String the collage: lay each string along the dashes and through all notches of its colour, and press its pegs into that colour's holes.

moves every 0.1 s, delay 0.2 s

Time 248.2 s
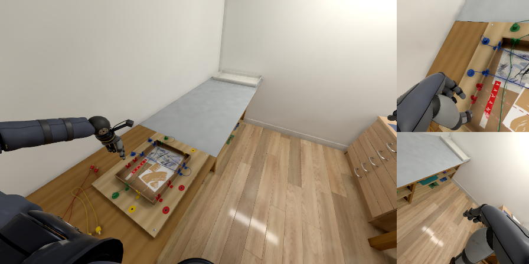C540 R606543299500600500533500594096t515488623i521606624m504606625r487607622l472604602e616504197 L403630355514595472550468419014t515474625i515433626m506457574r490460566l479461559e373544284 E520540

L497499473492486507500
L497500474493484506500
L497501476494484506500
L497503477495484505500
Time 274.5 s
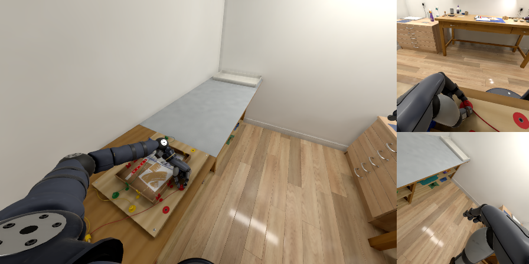C540 R606542299500600500533500594096t515488623i521606624m504606625r487607622l472604602e616504198 L478654331500579439400500500003t517467624i516443626m507455563r490457556l478458551e402591311 E520540

L499489505t501503500i500497500
L498478508500499501500t500503500i499497500
L493477505501494504500t499506500i499491500m500502503r500502504l500502504
L488481498502489507500t498503500i499492500m500501504r500501503l500501503
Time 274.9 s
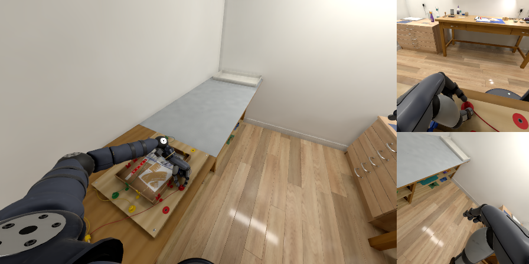C540 R606542299500600500533500594096t515488623i521606624m504606625r487607622l472604602e615504197 L478651332500579439400500500008t518471624i516440626m507455563r490457556l478458551e401591311 E520540

L485486494502486508500i500495500m500501508r500502506l501502505
L484490491502485509500r500501504l501500503
L483492490501484510500m500500503r500500504l500500503
L483493491500484510500m500500502r500500502l500500502
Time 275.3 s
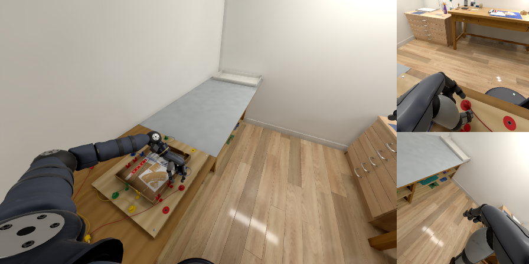C540 R606542299500600500533500594096t515488623i521606624m504606625r487607622l472604602e616504198 L473643331502581441402489483015t516474624i515432626m507457569r490459561l478460555e393583308 E520540

L484494491499485509500t499500500m500500502r500500502
L484493491498485509500r500500502l501500501
L484493491497484509500m500500502r500500502l501500501
L484493492496484509500
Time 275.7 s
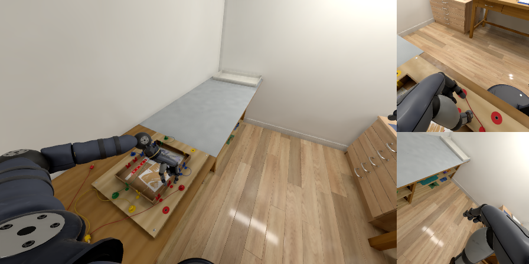C540 R606542299500600500533500594096t515488623i521606624m504606625r487607622l472604602e615504197 L466640327504581442412475460015t515474624i515432626m507457573r490459564l478460558e383575300 E520540

L484493492495485509500r500501501l500501501
L484493492495485509500t500499500i500501499
L484494492495485508500
L484494492494485507500
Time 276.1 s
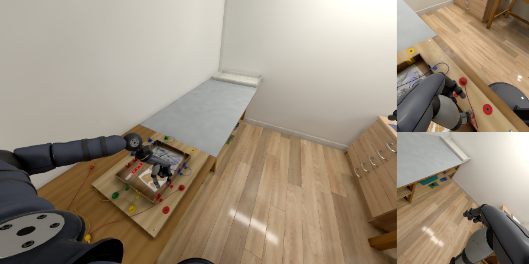C540 R606542299500600500533500594096t515488623i521606624m504606625r487607622l472604602e616504198 L459637323507578438428461443015t515474624i515432626m507457574r490460566l479461559e377568294 E520540

L484494492493484507500
L484494492492484507500
L484494492492485506500
L483494493492485505500
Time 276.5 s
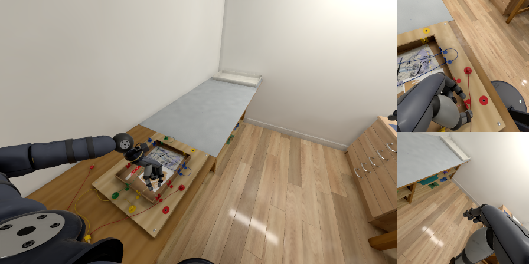C540 R606542299500600500533500594096t515488623i521606624m504606625r487607622l472604602e616504198 L452634319514573433448448432014t515474624i516433625m507457574r490460566l478461560e373562287 E520540

L483495492492485505500
L484495492492485504500i499498500
L484496492492484504500t500496499i500503499r500500499
L484496492493483504500t500500501i500501500r500499500
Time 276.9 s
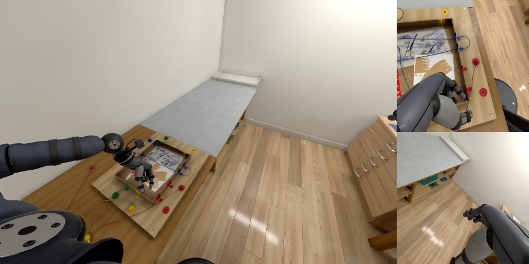C540 R606542299500600500533500594096t515488623i521606624m504606625r487607622l472604602e616504197 L445631315525566429469436429014t515473624i516433625m507457574r490460566l478461560e371557281 E520540

L484496491494483504500t500495499i500503500m500500499r500500499
L484497491495483504500t501490497i501509498m500500497r500500497l501499498e496487481
L484498491495483505500t500502500i500499501m499499500r500500501l501500500
L485498491496483505500r500500501
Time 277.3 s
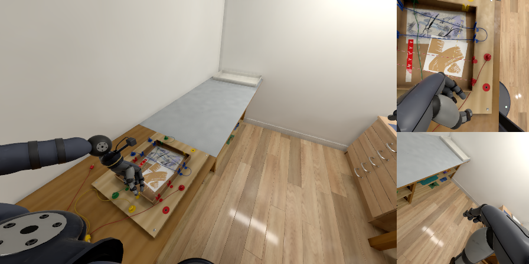C540 R606542299500600500533500594096t515488623i521606624m504606625r487607622l472604602e616504197 L439629312540561431492428431009t515470624i515435625m507457573r490460566l478461559e368550274 E520540

L485499491497483505500l500500501
L486499492497484505500m500500501
L486500491497484506500
L486500491497483507500
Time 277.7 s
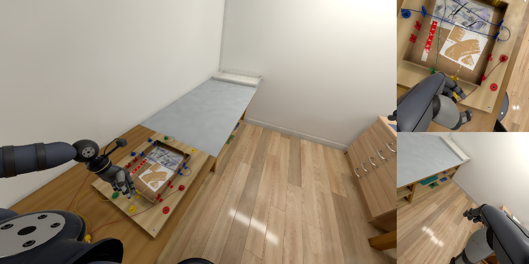C540 R606543299500600500533500594096t515488623i521606624m504606625r487607622l472604602e616504197 L433629308552561440515424436013t515473624i516433626m506456574r490460566l479461559e367543265 E520540

L487500492497483508500
L487501492498484508500
L487501492498485509500
L488502492497485509500e501492491
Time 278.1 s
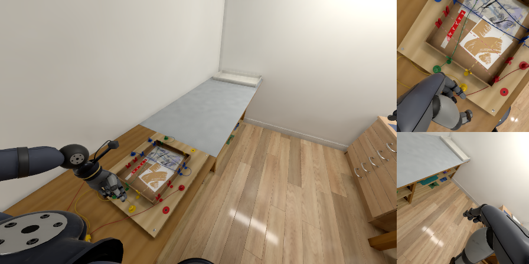C540 R606542299500600500533500594096t515488623i521606624m504606625r487607622l472604602e616504198 L427629305559565452538425447014t515473624i516433626m506456574r490460566l479461559e368537259 E520540

L489502492497485510500
L489502492497485511500
L489503492496486511500
L489503493496486510500
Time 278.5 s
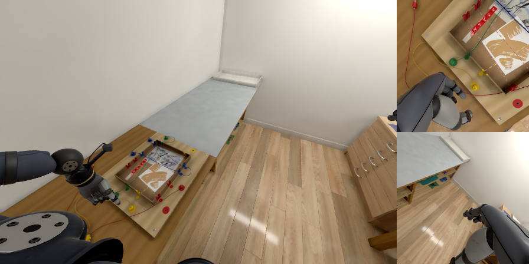C540 R606543299500600500533500594096t515488623i521606624m504606625r487607622l472604602e616504198 L421630302559572463560430461014t515473624i516433626m506456574r490460566l479461559e369532255 E520540

L489503493495486510500
L489504493495486511500
L489504493494486511500
L489504493493486510500
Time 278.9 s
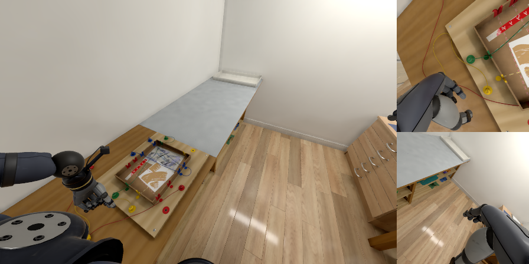C540 R606543299500600500533500594096t515488623i521606624m504606625r487607622l472604602e616504198 L416632299555578471577439480014t515473624i516433626m506456574r490460566l479461559e369530256 E520540

L488504493492486509500
L488504493492487509500
L488504493491487509500
L488504493490487508500
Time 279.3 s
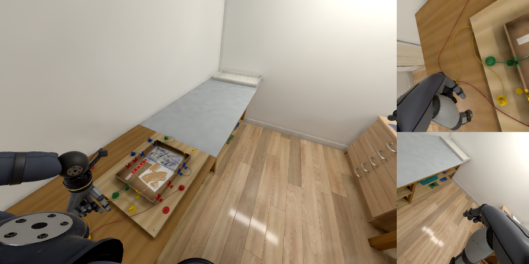C540 R606543299500600500533500594096t515488623i521606624m504606625r487607622l472604602e616504197 L411634296549583473587451504014t515473624i516433626m506456574r490460566l479461559e369531260 E520540

L488504493490487508500
L488505493489487507500
L487505493489487506500
L486505493488487505500
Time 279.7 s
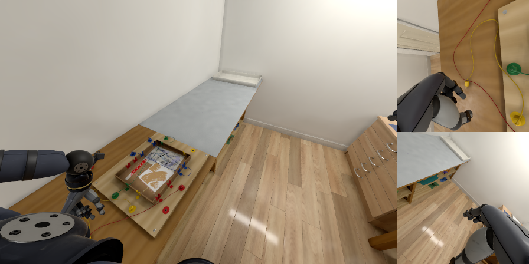C540 R606543299500600500533500594096t515488623i521606624m504606625r487607622l472604602e616504197 L406636292544585470589464529014t515473624i516433626m506456574r490460566l479461559e369534264 E520540

L486505493487487504500
L486506494487488504500
L486509493487489503500
L485512493486489501500
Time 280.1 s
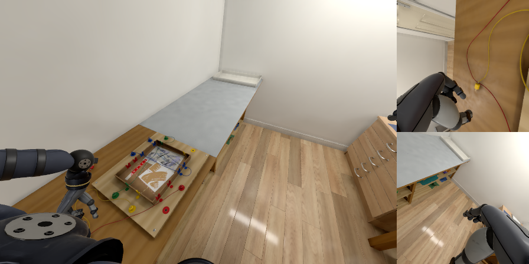C540 R606543299500600500533500594096t515488623i521606624m504606625r487607622l472604602e616505197 L399638289545581463583478551014t515473624i516433626m506456574r490460566l479461559e369538268 E520540

L485516493485490499500
L485519494484491498500
L486520494485493497500
L487519494487494496500
